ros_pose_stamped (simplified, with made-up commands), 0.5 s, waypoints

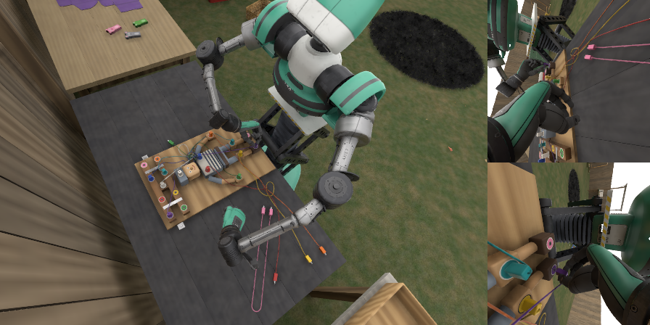R 235 34 70, -22 68 -70, -95 -32 -1, 1, tips 24 36 124, 20 59 126, 5 45 116, -9 33 67, -20 34 60. L 520 256 66, 17 -41 -90, 92 39 0, 9, tips 21 -30 124, 21 -63 125, 5 -44 116, -9 -33 67, -20 -34 60. Base. Camera 671 409 928, -34 -33 -88, -83 55 12
right_pose: {position: {x: 0.2350, y: 0.0338, z: 0.0695}, orientation: {x: -0.750, y: 0.537, z: 0.312, w: 0.228}}
right_gripper: {position: 0.0012}
right_thumb: {thumb_x: 0.0235, thumb_y: 0.0355, thumb_z: 0.1243}
right_index: {index_x: 0.0202, index_y: 0.0588, index_z: 0.1258}
right_middle: {middle_x: 0.0050, middle_y: 0.0447, middle_z: 0.1157}
right_ring: {ring_x: -0.0091, ring_y: 0.0326, ring_z: 0.0669}
right_little: {little_x: -0.0197, little_y: 0.0341, little_z: 0.0601}
left_pose: {position: {x: 0.5195, y: 0.2560, z: 0.0661}, orientation: {x: 0.538, y: 0.812, z: -0.126, w: 0.189}}
left_gripper: {position: 0.0089}
left_thumb: {thumb_x: 0.0215, thumb_y: -0.0300, thumb_z: 0.1245}
left_index: {index_x: 0.0210, index_y: -0.0634, index_z: 0.1250}
left_middle: {middle_x: 0.0045, middle_y: -0.0443, middle_z: 0.1159}
left_ring: {ring_x: -0.0089, ring_y: -0.0329, ring_z: 0.0668}
left_little: {little_x: -0.0197, little_y: -0.0345, little_z: 0.0602}
base: {forward: 0.0000, left: 0.0000, turn_left: 0.000}

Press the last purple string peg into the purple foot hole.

right_pose: {position: {x: 0.2349, y: 0.0327, z: 0.0633}, orientation: {x: -0.750, y: 0.538, z: 0.312, w: 0.227}}
right_gripper: {position: 0.0001}
right_thumb: {thumb_x: 0.0234, thumb_y: 0.0429, thumb_z: 0.1220}
right_index: {index_x: 0.0201, index_y: 0.0517, index_z: 0.1235}
right_middle: {middle_x: 0.0050, middle_y: 0.0448, middle_z: 0.1157}
right_ring: {ring_x: -0.0094, ring_y: 0.0325, ring_z: 0.0668}
right_little: {little_x: -0.0191, little_y: 0.0342, little_z: 0.0602}
left_pose: {position: {x: 0.5197, y: 0.2560, z: 0.0659}, orientation: {x: 0.538, y: 0.812, z: -0.126, w: 0.188}}
left_gripper: {position: 0.0093}
left_thumb: {thumb_x: 0.0218, thumb_y: -0.0296, thumb_z: 0.1244}
left_index: {index_x: 0.0210, index_y: -0.0635, index_z: 0.1250}
left_middle: {middle_x: 0.0045, middle_y: -0.0444, middle_z: 0.1159}
left_ring: {ring_x: -0.0088, ring_y: -0.0329, ring_z: 0.0675}
left_little: {little_x: -0.0191, little_y: -0.0345, little_z: 0.0602}
